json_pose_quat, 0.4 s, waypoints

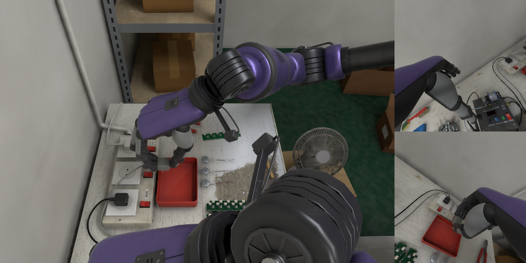R 932 -203 122, 6 0 -100, 100 -2 6, 31, tips 26 54 217, 43 111 220, 12 111 220, -18 75 98, -39 73 89. L 910 204 322, -1 0 -100, -100 0 1, 168, tips 26 19 216, 37 -182 218, 7 -183 219, -22 -184 213, -49 -181 180. Camera 842 340 867, -1 -66 -75, -100 1 0
{"right": {"position": [0.932, -0.203, 0.122], "rotation": [0.020, 0.712, 0.701, 0.023], "gripper": 0.031, "thumb": [0.026, 0.054, 0.217], "index": [0.043, 0.111, 0.220], "middle": [0.012, 0.111, 0.220], "ring": [-0.018, 0.075, 0.098], "little": [-0.039, 0.073, 0.089]}, "left": {"position": [0.910, 0.204, 0.322], "rotation": [0.001, 0.707, -0.707, -0.003], "gripper": 0.168, "thumb": [0.026, 0.019, 0.216], "index": [0.037, -0.182, 0.218], "middle": [0.007, -0.183, 0.219], "ring": [-0.022, -0.184, 0.213], "little": [-0.049, -0.181, 0.180]}}

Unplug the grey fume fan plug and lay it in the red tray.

{"right": {"position": [0.891, -0.197, 0.076], "rotation": [0.006, 0.710, 0.705, 0.005], "gripper": 0.016, "thumb": [0.032, 0.105, 0.196], "index": [0.038, 0.082, 0.210], "middle": [0.009, 0.085, 0.208], "little": [-0.038, 0.072, 0.089]}, "left": {"position": [0.910, 0.204, 0.321], "rotation": [0.000, 0.707, -0.707, -0.001]}}
